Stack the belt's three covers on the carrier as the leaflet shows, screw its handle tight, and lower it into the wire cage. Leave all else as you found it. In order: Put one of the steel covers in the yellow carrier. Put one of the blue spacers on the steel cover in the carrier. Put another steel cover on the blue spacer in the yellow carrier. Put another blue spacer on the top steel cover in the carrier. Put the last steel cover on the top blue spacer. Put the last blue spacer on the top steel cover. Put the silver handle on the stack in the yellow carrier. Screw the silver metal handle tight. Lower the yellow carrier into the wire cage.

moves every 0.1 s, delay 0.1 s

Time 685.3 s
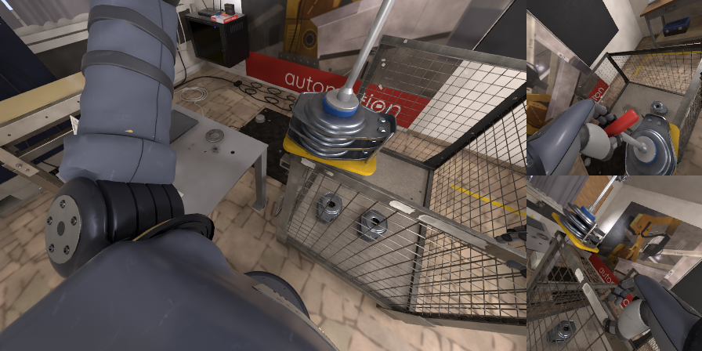C555 R615589266495588546490453588030t515524625i524569625m506569625r490540566l479539560e601595156 L544509336499600500412500453009t517461622i522436625m504439625r490457556l478458551e459507337 E538554

B504500505
B503500504
B503500503
hold
hold
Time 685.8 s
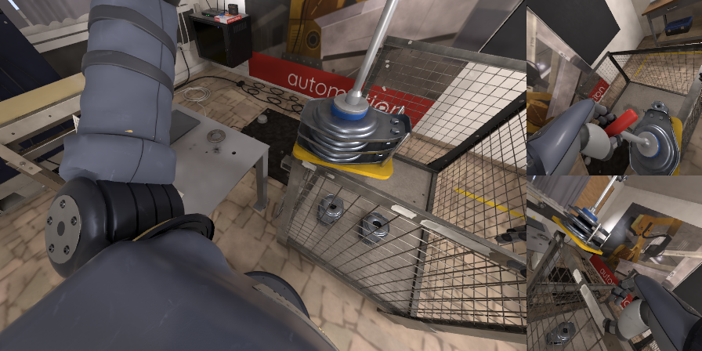C555 R615589266495588547490453588030t515524625i524569625m506569625r490540566l479539560e601595156 L545509336500600500412500453009t517461622i522436625m504438625r490457556l478458551e459507337 E538554

hold
hold
hold
hold
hold
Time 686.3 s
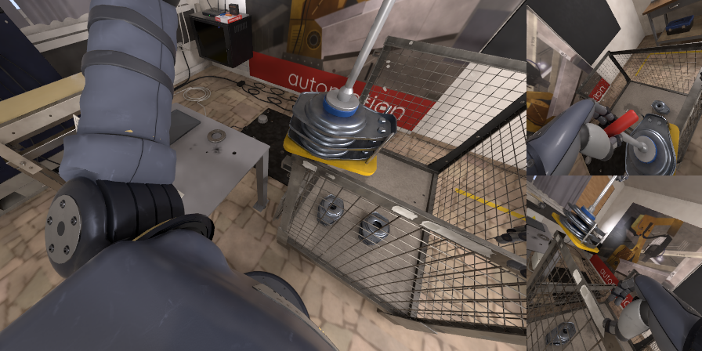C555 R615588266495588547490453588030t515524625i524569625m506569625r490540566l479539560e601595156 L544509336499600500412500453009t517461622i522436625m504438625r490457556l478458551e459507337 E538554

hold
hold
hold
hold
hold
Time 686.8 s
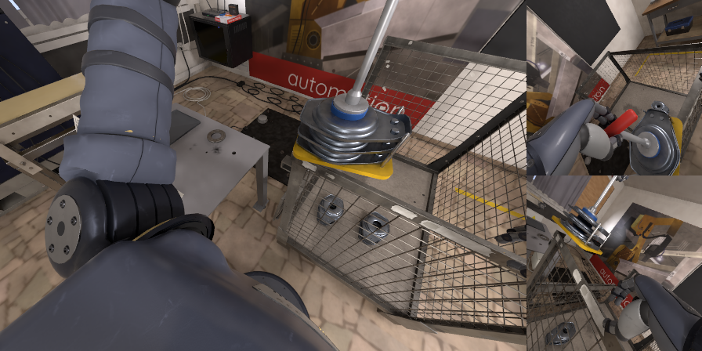C555 R615589266495588547490453588030t515524625i524569625m506569625r490540566l479539560e601595156 L545509336500600500412500453009t517461622i522436625m504438625r490457556l478458551e459507337 E538554

L498488495500500499500
hold
hold
hold
hold
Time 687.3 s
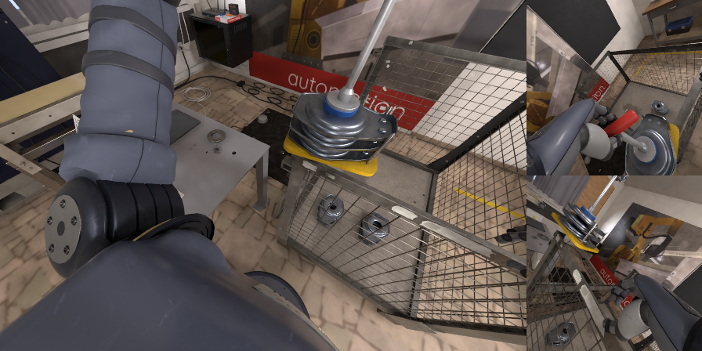C555 R615589266495588546490453588030t515524625i524569625m506569625r490540566l479539560e601595156 L545509336499600499412499453009t517461622i522436625m504438625r490457556l478458551e459507337 E538554

L498488496
hold
hold
hold
hold
